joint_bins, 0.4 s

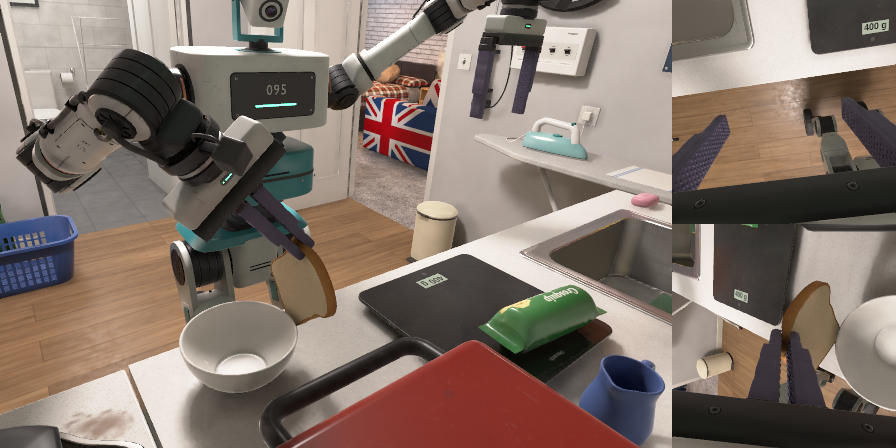R joints 78 38 -47 61 104 -100 26, 573 -207 180, 0 67 -74, 0 -74 -67, 7. L joints 142 39 -126 73 -54 103 -155, 481 314 305, 0 0 -100, 0 -100 0, 128. Torso joints 378. Camera 996 -478 438, -72 56 -41, 59 80 6

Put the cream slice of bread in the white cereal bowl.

126 132 129 128 129 126 125 17 128 128 128 128 128 128 128 255 128
